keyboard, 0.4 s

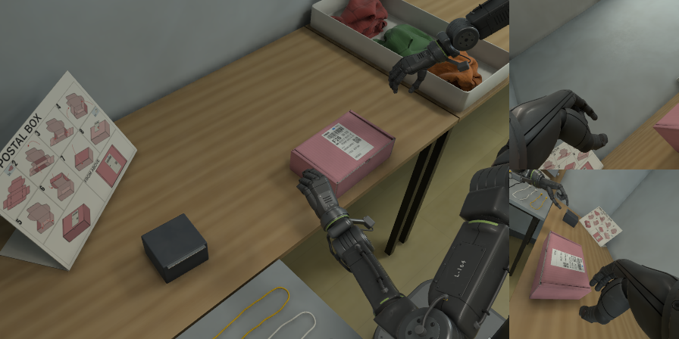R 420 889 1108, -17 99 -2, -98 -17 -14, 35, tips 13 16 104, 18 63 105, 4 63 105, -10 64 102, -23 65 92. L 132 907 782, -41 50 76, 23 87 -44, 16, tips 13 -20 105, 13 -59 105, 5 -37 62, -8 -34 55, -18 -33 50. Base. Camera 1076, 1 74 67, 100 -1 0

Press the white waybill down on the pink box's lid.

esc
